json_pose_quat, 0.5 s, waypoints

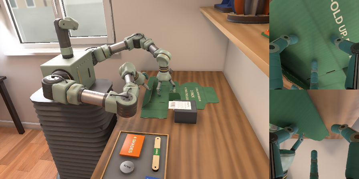R 420 174 75, 30 65 -70, -70 65 30, 83, tips 0 -48 147, 43 25 147, -43 25 147. L 543 198 17, -1 0 -100, 100 0 -1, 80, tips 0 48 147, 42 -24 146, -42 -23 146. Base. Camera 596 -934 622, -19 87 -46, 98 18 -7
{"right": {"position": [0.420, 0.174, 0.075], "rotation": [0.272, -0.318, 0.866, 0.272], "gripper": 0.083, "thumb": [0.000, -0.048, 0.147], "index": [0.043, 0.025, 0.147], "middle": [-0.043, 0.025, 0.147]}, "left": {"position": [0.543, 0.198, 0.017], "rotation": [0.002, -0.708, -0.706, 0.002], "gripper": 0.080, "thumb": [0.000, 0.048, 0.147], "index": [0.042, -0.024, 0.146], "middle": [-0.042, -0.023, 0.146]}, "base": [0.000, 0.000, 0.000]}

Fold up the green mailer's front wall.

{"right": {"position": [0.404, 0.175, 0.087], "rotation": [0.249, -0.282, 0.880, 0.290], "gripper": 0.089, "thumb": [0.000, -0.056, 0.147], "index": [0.044, 0.025, 0.147], "middle": [-0.044, 0.025, 0.147]}, "left": {"position": [0.540, 0.199, -0.001], "rotation": [0.001, -0.710, -0.705, 0.000], "gripper": 0.081, "thumb": [0.000, 0.049, 0.147], "index": [0.035, -0.025, 0.148], "middle": [-0.043, -0.031, 0.148]}}
